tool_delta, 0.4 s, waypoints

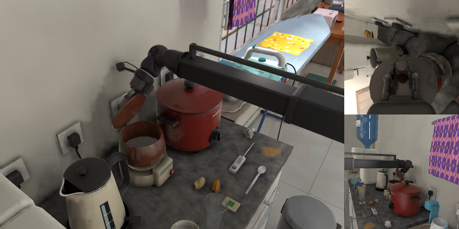R -154 538 781, -56 63 -53, 14 71 69, 25. Camera 779, 0 59 81, 100 0 0

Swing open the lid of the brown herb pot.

R502500501499500500519
